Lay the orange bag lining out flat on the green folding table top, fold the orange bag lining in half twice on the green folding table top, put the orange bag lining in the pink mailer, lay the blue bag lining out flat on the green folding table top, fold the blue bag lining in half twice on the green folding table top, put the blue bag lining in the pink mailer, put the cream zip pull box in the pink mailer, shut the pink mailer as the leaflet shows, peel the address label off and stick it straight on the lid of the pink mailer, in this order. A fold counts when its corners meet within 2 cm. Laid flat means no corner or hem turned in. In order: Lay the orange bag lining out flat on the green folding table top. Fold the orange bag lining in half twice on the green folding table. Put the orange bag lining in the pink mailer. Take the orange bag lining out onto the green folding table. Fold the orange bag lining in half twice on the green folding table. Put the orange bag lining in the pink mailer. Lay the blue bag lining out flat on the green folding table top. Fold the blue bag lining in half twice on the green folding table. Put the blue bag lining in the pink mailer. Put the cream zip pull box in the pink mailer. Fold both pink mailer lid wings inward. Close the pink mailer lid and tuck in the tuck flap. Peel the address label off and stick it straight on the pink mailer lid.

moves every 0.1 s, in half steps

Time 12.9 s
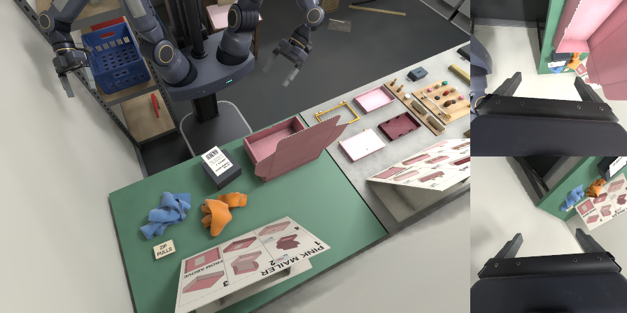C563 R358664397523563426592461495110e406585466 L533673420446566448554481418110e536591509

R500500502500500500488 L500500502
R516504493496488509500
R541512480489470524500
R559516469483458535500
R566520466480454539500 L500498500
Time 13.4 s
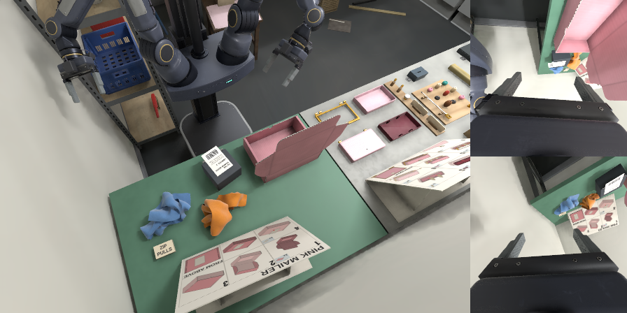C563 R367667393528562426596479519098e405586469 L533673420446566448554481418110e536591509

R566520466480452539500
R566520466480452539500
R566520466480452541500
R566520466480452541500
R565520468480452539500
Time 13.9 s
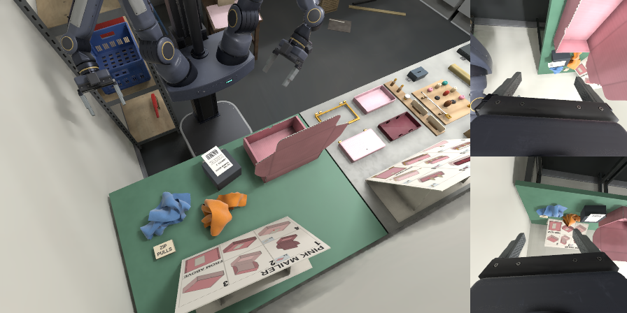C563 R384672383537561430579520558098e401587471 L533673420446566448554481418110e536591509

R567522469480452539500
R565522468480452541500
R563520468482452541500
R565522468482452541500
R566522466480452541500
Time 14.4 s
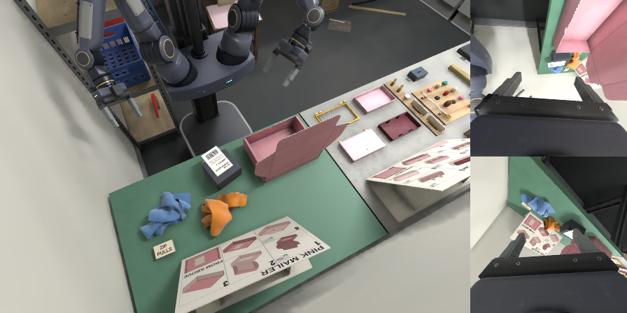C563 R402678374544564437535553577098e395588467 L533673420446566448554481418110e536591509

R565522468480452539500
R563522468480452539500
R563522468480450541500
R563522468480450541500
R563522468480452541500
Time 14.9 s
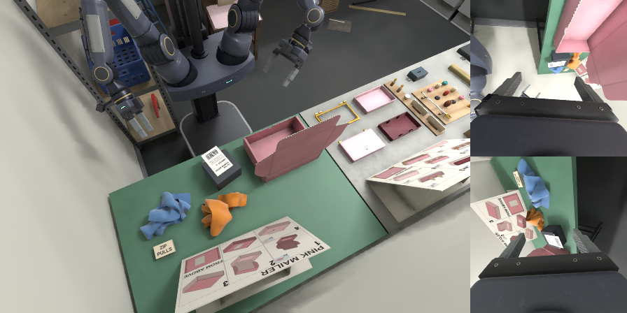C563 R419685365546570445478569569098e390589455 L533673420446566448554481418110e536591509

R563522468480452539500
R562522467480452539500
R562522467480452541500
R561520469480454541500
R562520467480452539500
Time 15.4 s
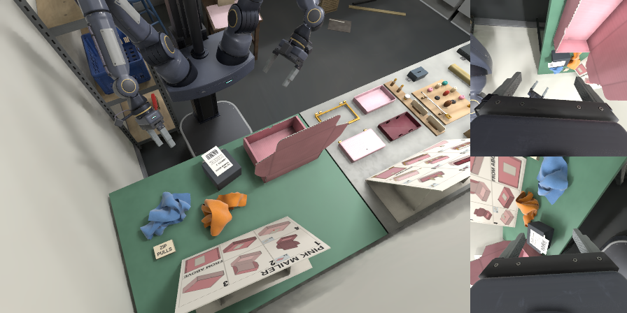C563 R435691357541577451430561536098e391591440 L533673420446566448554481418110e536591509

R562522467482452539500
R562522467480452539500
R562520467480452541500
R558520467480454541500
R560520465480452541500
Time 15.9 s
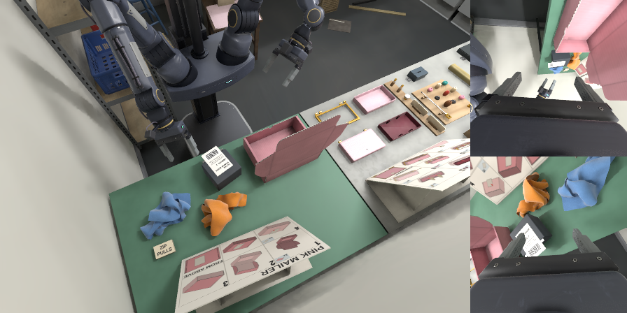C563 R451697347533582453406533491098e403593425 L533673420446566448554481418110e536591509

R560522465480452539500
R560522465480452539500
R558520467480454539500
R541512478486466528500
R520504490493484515500
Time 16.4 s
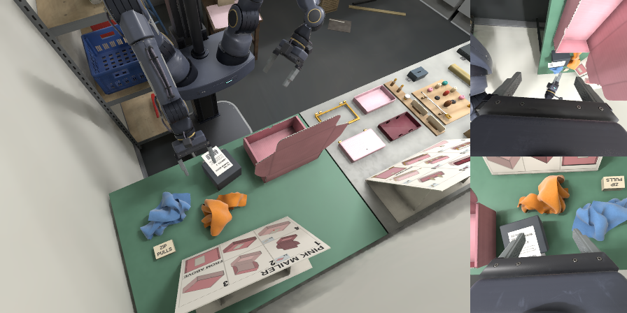C563 R465702339525584452411500454098e423597416 L533673420446566448554481418110e536591509

hold
hold
R498500502
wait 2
R497500504
hold
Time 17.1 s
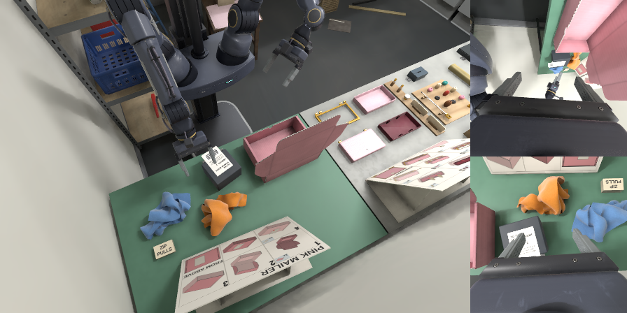C563 R465702339525584452411500454098e424597416 L533673420446566448554481418110e536591509

hold
hold
B502497499
B507488498
B514476496
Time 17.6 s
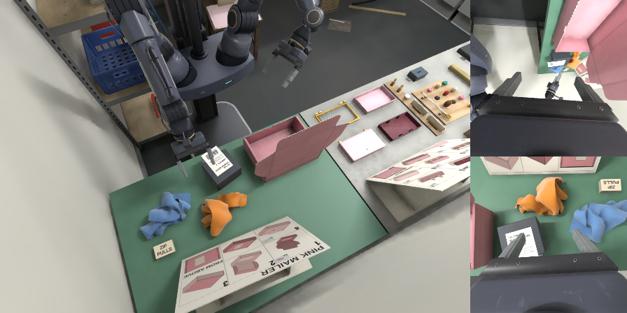C563 R463701337524584451411499454098e423597415 L531673418445566448554480418110e535591507

B521464494
B526455492
B529449492
B530445491
B532443491
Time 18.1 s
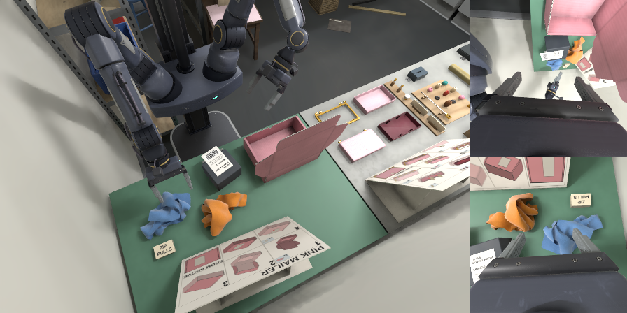C563 R442702312523584451410500457098e406597393 L513673390444566450552481417110e521591482

B530448491
B527453492
B522460493
B516472495
B509483497
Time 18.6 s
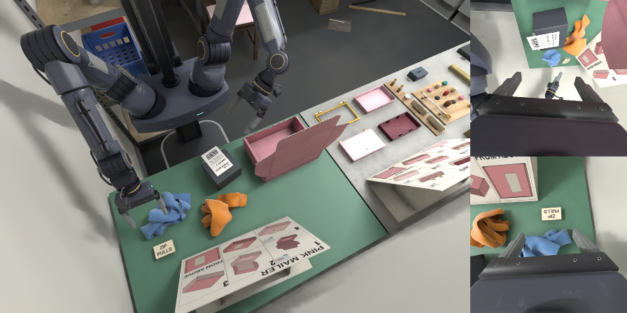C563 R424702292522584451409500459098e389597373 L497673369443566451549481415110e506591459

hold
hold
hold
hold
hold
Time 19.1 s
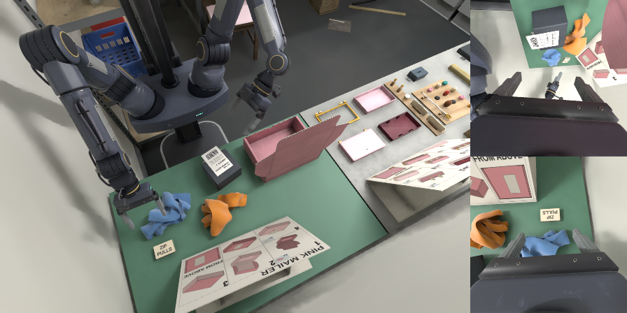C563 R424702292522584450409500459098e388597371 L497673368443566451549481415110e505591457

hold
hold
R504520486500500500503
R511542467
R517564450500502500500
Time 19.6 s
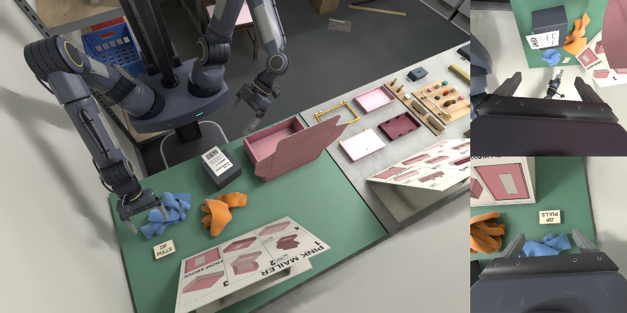C563 R426708287522584450409500459101e390600366 L497673368443566451549481415110e505591457

R518572442
R520578442500502500495
R518572446
R514560459498500498500
R510548473498500498500
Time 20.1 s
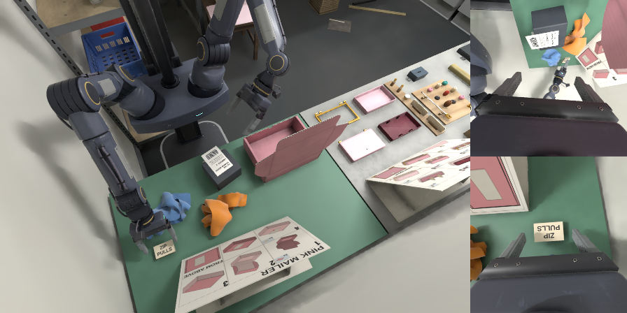C563 R430726274521584450408500461096e397616350 L497673368443566451549481415110e505591457

R506540483
R506536489
R501522494
hold
hold
R499498504500500500496
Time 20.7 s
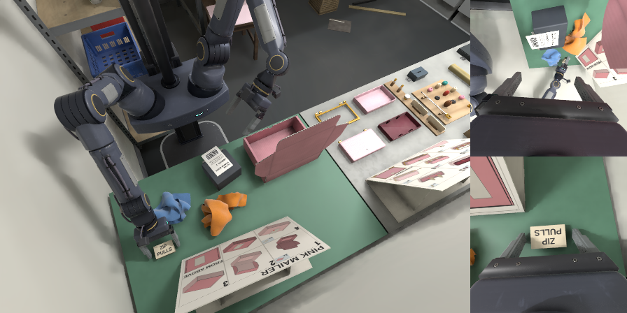C563 R431732271522584450408500461096e399622346 L497673368443566451549481415110e505591457

hold
hold
hold
R498500502500500500496
R498500502500500500496
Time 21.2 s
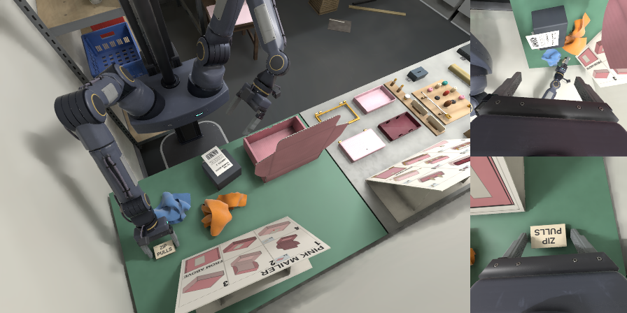C563 R431733271522584450408500461088e399622346 L497673368443566451549481415110e505591457

R500498500500500500496
R500498500500500500496
R500498502500500500496
R498498502500500500496
R498498502498500500496
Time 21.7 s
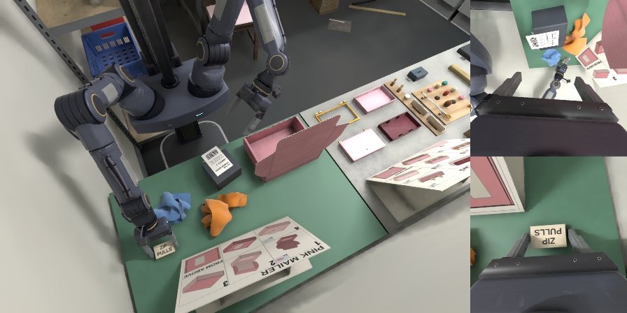C563 R431732271522584450408500461077e399622346 L497673368443566451549481415110e505591457

R500498502498500500496
R500498502500500500496
R500498502500500500496
R498498502500500500496
R500498502500500500496
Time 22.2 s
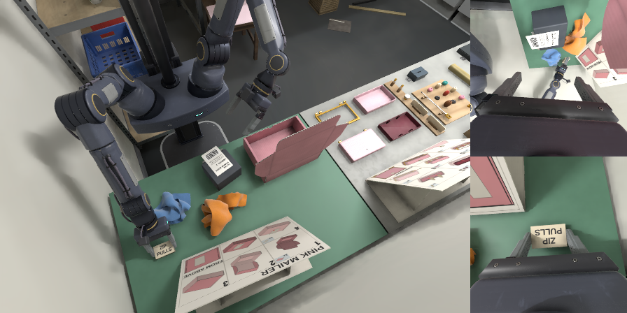C563 R431732271521584450408500461070e399622346 L497673368443566451549481415110e505591457

R500498500500500500496
hold
R498500502500500500496
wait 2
R504476488
R508456471
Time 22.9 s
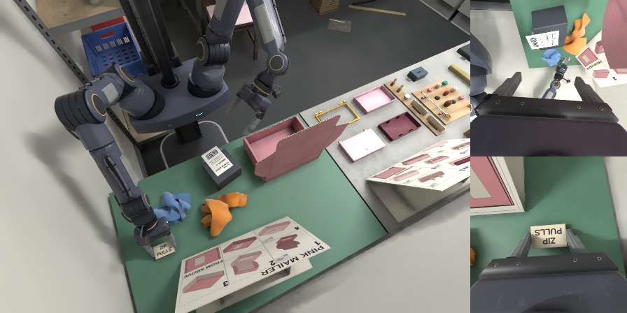C563 R431731271521584450408500461069e399622346 L497673368443566451549481415110e505591457

R513456435500502500500
R511478407500504500500
R511492389500506500500
R509496388498506500500
R510498398
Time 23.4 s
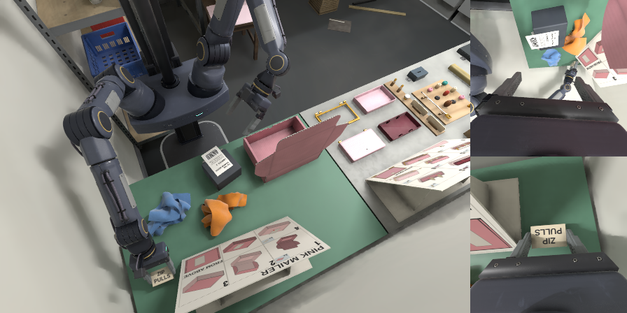C563 R435726247519584450407500464069e400635339 L497673368443566451550481415110e505591457

R508502410498504500500
R507510434
R508520459
R505528477
R504530486498500500523
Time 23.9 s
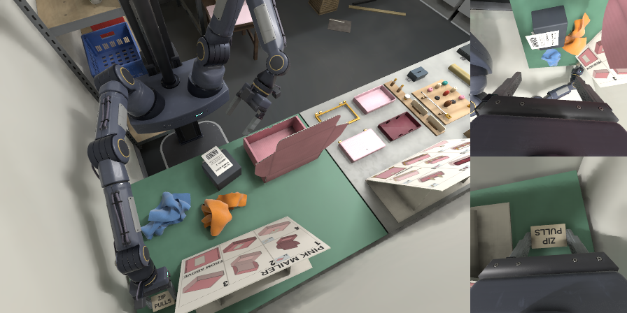C563 R437730231518584449406500466069e403658333 L497673368443566451549481415110e505591458

R503520494
hold
hold
hold
hold
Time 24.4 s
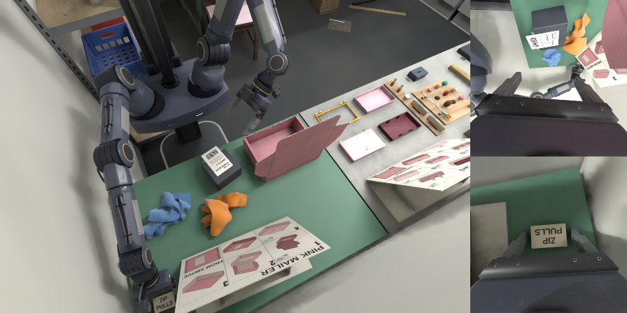C563 R437733230519584449406500466092e403663333 L497673368443566451549481415110e505591457

hold
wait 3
R499496504
hold
hold
hold
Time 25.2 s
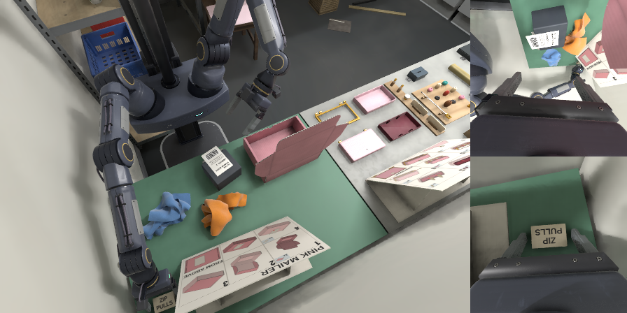C563 R437732230519584449406500466092e403662333 L497673368443566451549481415110e505591457

R492476513
R486450528500500500496 L498500502500502498465
R476430545502496502500 L497502504497508492500
R469432560505490505500 L495508503494518483500
R475446565509482507500 L494516503492530473500
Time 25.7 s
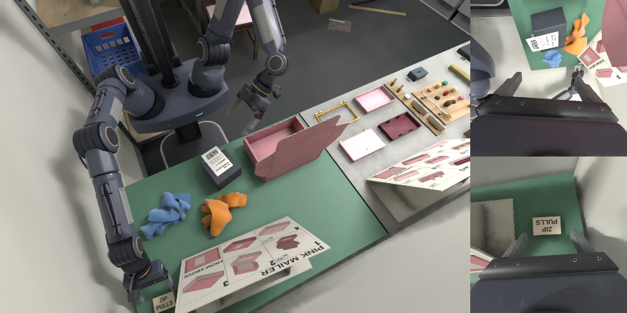C563 R433721238519585450407499463088e398641337 L497674368444568454543476413101e505591457

R488462569511474510496 L492522503489540464500
R506472574511470510500 L492524503488546458500
R523470580511470510496 L494524503488548458500
R543470585511470510500 L494524503488546458500
R557472585509472509496 L496522501487544460500
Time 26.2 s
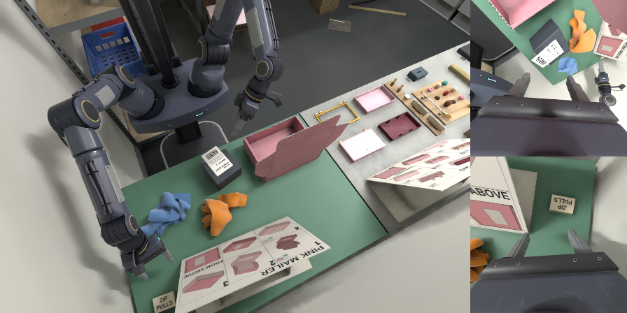C563 R436712258522590463420496441080e394624344 L495680369455583466495460409075e505591454

R567474584507474507500 L494520501487544460500
R573476583505474507496 L494520501489542462500
R576478581505474507500 L496520501489538464500
R576480579505476505496 L498518502491536466500
R580484578505476505500 L496516501491536466500
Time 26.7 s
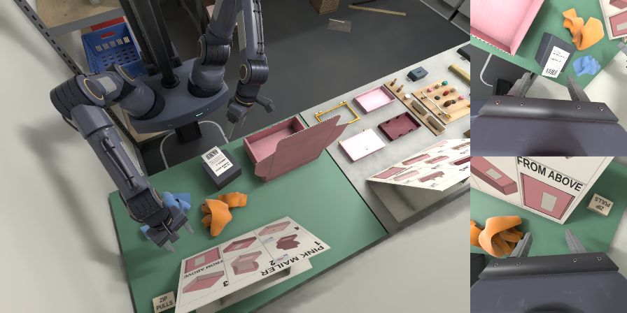C563 R455706278524593472436494424068e400616351 L494686368472592471450460423075e504591452

R582488578505476505496 L496516499491536466500
R580490576505476505500 L496514499490536468500
R580494578505476505496 L496514499490536468500
R580498578505476505500 L496514499488536468500
R580502578505476505496 L496516499489536466500
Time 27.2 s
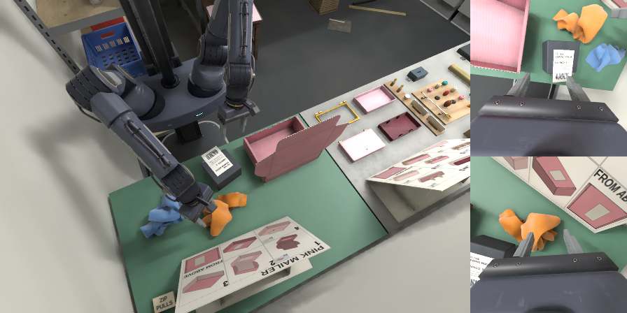C563 R476705298525595482454496411060e409614356 L493690368490594469418474449075e503590451

R578506577508476503500 L496516497491536466500
R574512577508476503496 L495514495491536466500
R566516574507476505500 L494512497491536466500
R554516562505480505496 L496510499492530473500
R533512541504486503500 L496506499494518483500
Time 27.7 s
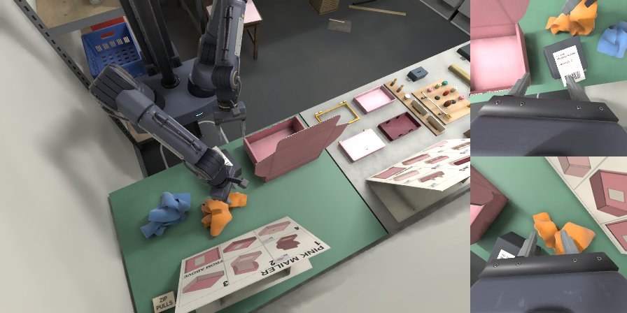C563 R494708317523597493473500404048e420618359 L492694367506592461402497479075e500589449

R510504514500494500496
R498498502500500498500
R498498502500500498496 L498500502500500500500
hold
R498500500500496500510
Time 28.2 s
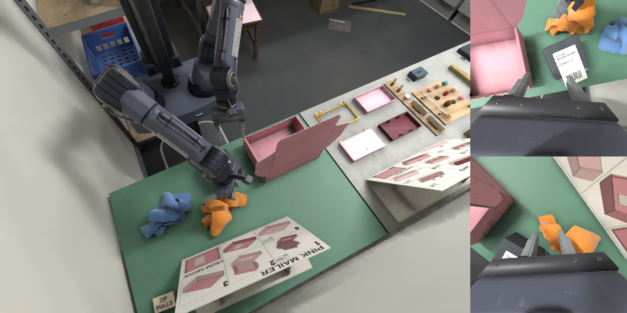C563 R496709319524597494476500403040e421619359 L492694367507591460402500482075e500589448

R498504498500480500500 L500498502
R501512496500460500500
R501518496500446500500
R503520496500440500500
R503518496500436500500
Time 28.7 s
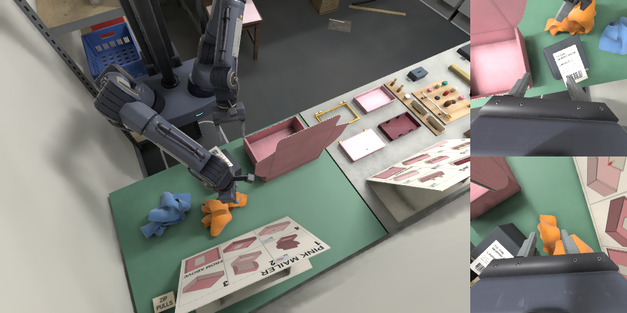C563 R497712318524597503511500401050e420625353 L492694367507591460402500481075e500589448

R501520496500436500500
R501520496500436498500
R501522496500440500500
R499530496500452500500
R500538500500468500500
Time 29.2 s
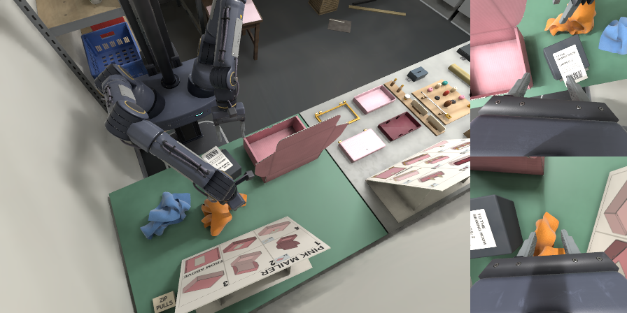C563 R497718316519597515560500420050e422637347 L492694367507591460402500481075e500589448

R500544502500484500500
R500544502
R500542502
R500538502498500498497
R500524502
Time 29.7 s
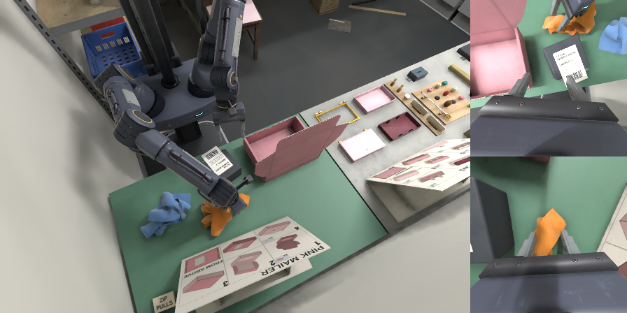C563 R497730316518597516566500425050e424645346 L492694367507591460402500481075e500589448

hold
hold
R498498502500500500497
hold
R498498502500500500497
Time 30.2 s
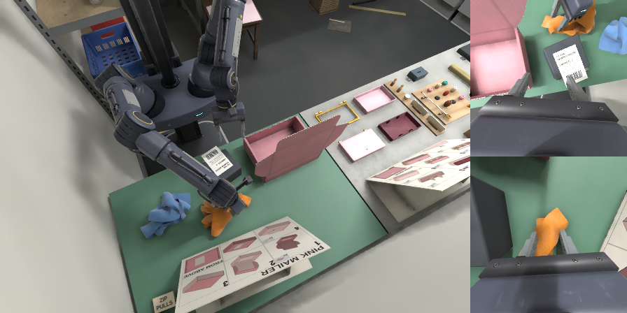C563 R497731316519597516566500425045e424645345 L492694367507591460402500481075e500589448

hold
R500498502500500500497
hold
R500498502500500500497
R498498502
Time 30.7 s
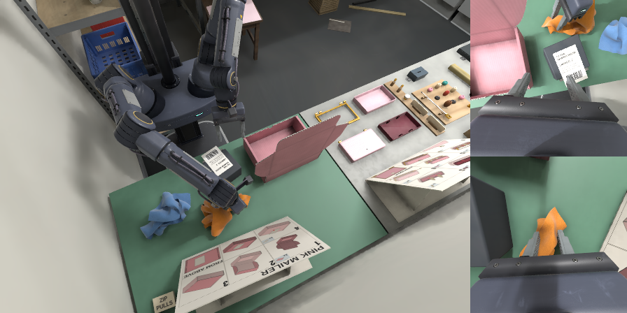C563 R498731317518597516566500425036e424645345 L492694367507591460402500481075e500589448

R498498502500500500497
hold
R498498502500500500497
hold
R500498500500500500497
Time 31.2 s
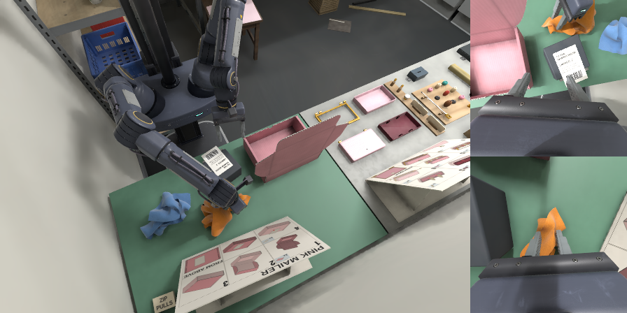C563 R497731317518597516566500425030e424645345 L492694367507591460402500481075e500589448

R500500500
R500500502500500500497
hold
R498498502498500500497
hold
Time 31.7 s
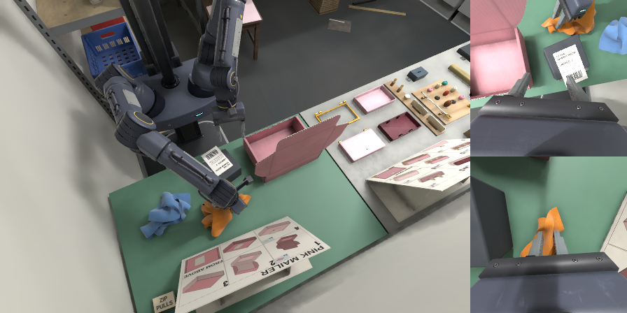C563 R498731317518597516566500425021e425645346 L492694367507591460402500481075e500589448

R498498502500500500497
hold
R498498502500500500497
hold
R498498500500500500497
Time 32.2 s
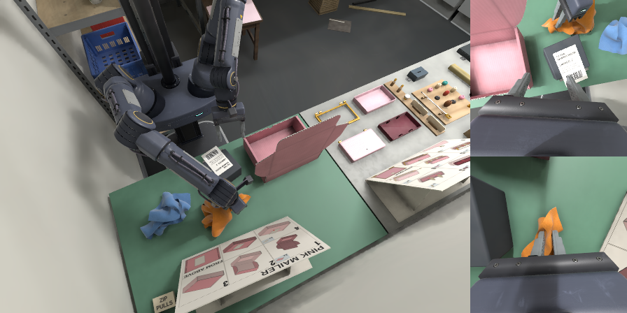C563 R497731317518597516566500425015e425645346 L492694367507591460402500481075e500589448

hold
R500500502500500498497
hold
R498498502500500500497
hold
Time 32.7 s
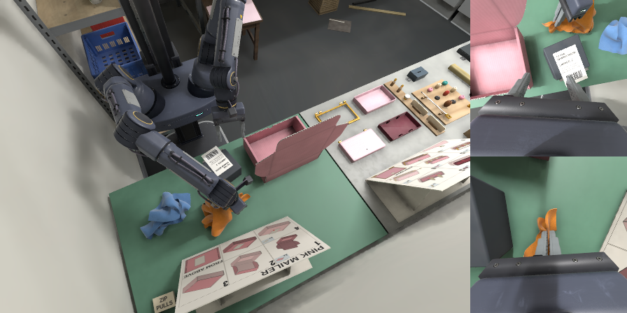C563 R497731317519597516566500425004e424645345 L492694367507591460402500481075e500589448

R498498502500500500497
hold
hold
hold
hold
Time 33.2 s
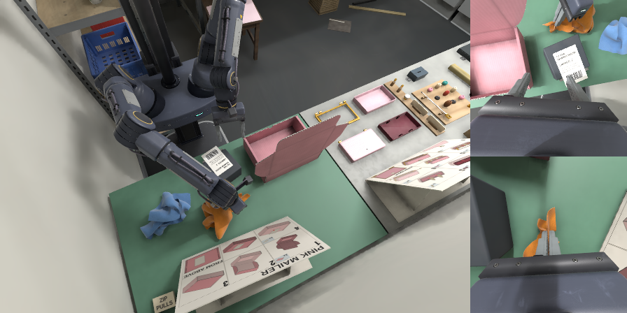C563 R497731317518597516566500425003e424645345 L492694367507591460402500481075e500589448

R500500502500500500507
hold
R498500500
R498500500
hold
hold
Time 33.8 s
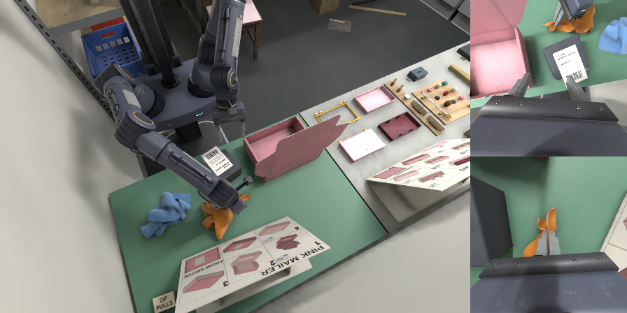C563 R497731316518597516566500425003e424645345 L492694367507591460402500481075e500589448

hold
hold
R498474502
R498448502 L498496502498502500461
R494424503500500498500 L498486500496506499500
R485418506503500496500 L498474500492510501500
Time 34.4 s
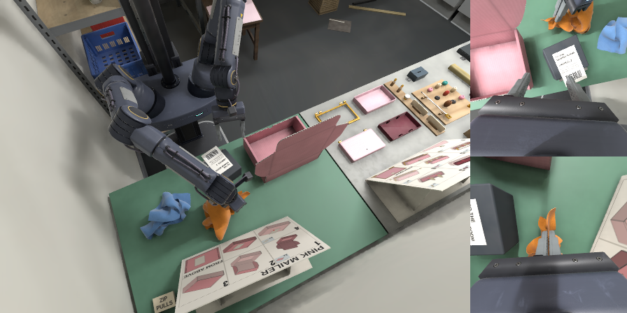C563 R497720317519597516566500425003e423640346 L492693366506591458401500484074e500589450

R473414506505500493500 L498452498485520504500
R462420509509500491500 L497434495479528507500
R456422510512500488500 L495426489473536506500
R452426512512500488500 L494428483471540504500
R448426511512500488500 L495434477472542500500
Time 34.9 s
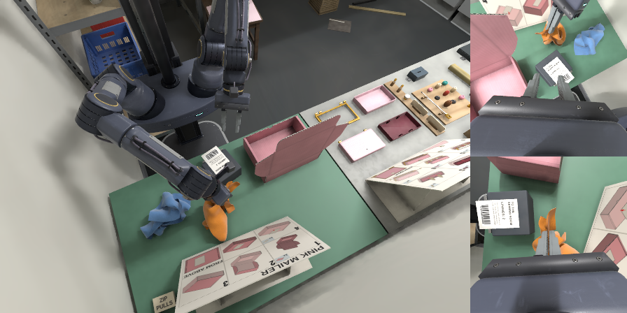C563 R487700319528593524565499424003e408627346 L492676364488580441401495513036e501590465

R452430512512500488500 L496446473472540500500
R452430512512500488500 L494458473472540500500
R454432512512500488500 L494464473473540502500
R452430512512498488500 L491472477473540506500
R452430512514500486500 L493478479470540510500
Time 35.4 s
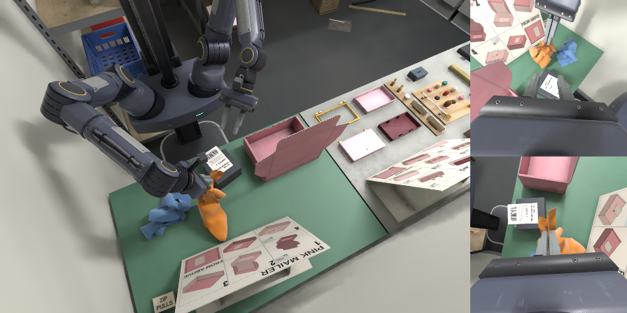C563 R474682321539586533566500425003e391618348 L491667357463564432412499547036e502590465

R454432512512500488500 L492486483470538514500
R458438510510500489500 L491490489471532518500
R473456508507498493500 L495494495478520515500
R487482504 L498498500
hold
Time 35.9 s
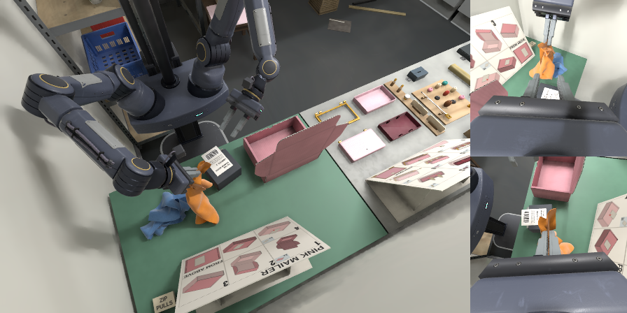C563 R467671323544581539566500425003e382614350 L490665354444547431422500563036e507592457

L498500502500502500500
R498498502
hold
L500498502
hold
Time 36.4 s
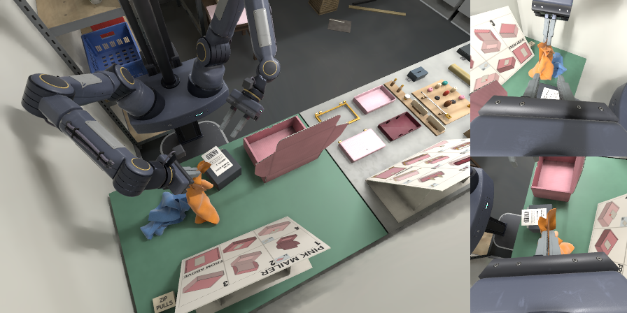C563 R467671323544581539566500425003e382614350 L490666354444547432423500564036e508592456

hold
L497496504
hold
hold
hold
L491496479500512498503
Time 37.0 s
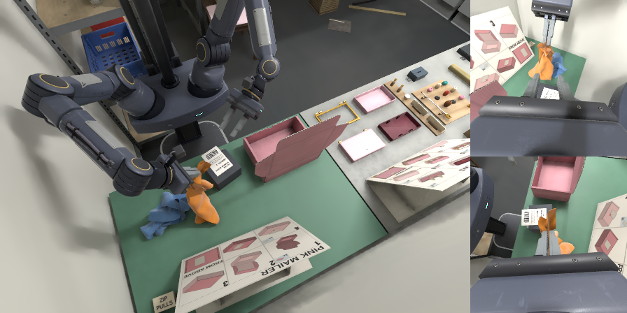C563 R467671323544581539566500425003e382614350 L490665355444547432423500564036e507592457

L482492457503524496500
L478490440503532496500
L478488440503532496500
L476488440503534496503
L476488442503534494495
